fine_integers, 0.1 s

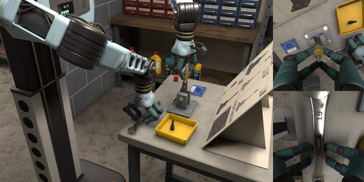R 366 14 -7, 0 0 -100, 100 -1 0, 29, tips 19 -23 109, 19 22 109, -19 23 109, -19 -23 109. L 459 157 144, 0 0 -100, -42 -91 0, 13, tips 18 14 131, 19 -15 131, -19 -5 127, -19 7 128. Base. Camera 682 -688 575, -38 77 -51, 90 43 -1
36570,1355,-714,-22352,-22062,-26,2922,1858,-2295,10896,1857,2247,10907,-1857,2284,10894,-1857,-2285,10892,45851,15702,14355,30669,-6678,-21,1322,1826,1442,13060,1857,-1500,13070,-1857,-478,12744,-1857,656,12769,0,0,0

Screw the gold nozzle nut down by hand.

36588,1348,-739,-22351,-22062,-15,2948,1858,-2251,10962,1857,2339,10889,-1857,2303,10897,-1857,-2304,10893,46696,16609,14389,27094,-15833,-43,32,1827,342,12661,1757,401,12271,-1857,322,12344,-1857,-247,12368,10,-9,-1
